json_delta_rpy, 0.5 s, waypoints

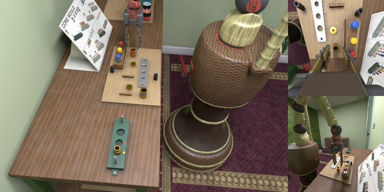R 522 -90 107, 1 1 -100, 100 -5 1, 44. Base. Camera 487 881 835, -3 -64 -77, -100 -1 5

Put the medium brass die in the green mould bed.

{"arm": {"position": {"x": 0.0, "y": -4.0, "z": -8.0}, "rotation": {"roll": -1.1, "pitch": 0.0, "yaw": -0.4}}}
